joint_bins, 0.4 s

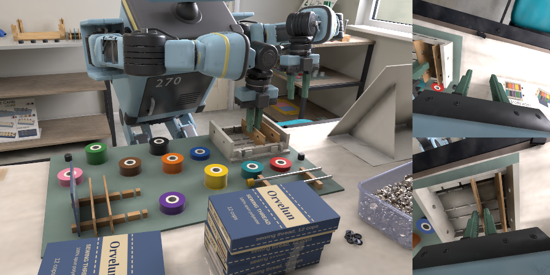R joints 134 3 -95 93 -81 85 -81, 450 69 60, 0 0 -100, 16 99 0, 13. L joints 142 63 -90 132 97 -91 60, 425 254 126, 16 -3 -99, 16 99 0, 40. Torso joints 266. Base. Camera 1150 -496 454, -78 45 -44, 49 87 2

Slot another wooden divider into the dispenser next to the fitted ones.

136 146 137 138 136 137 121 46 128 128 128 128 128 128 128 94 128 128 128 128
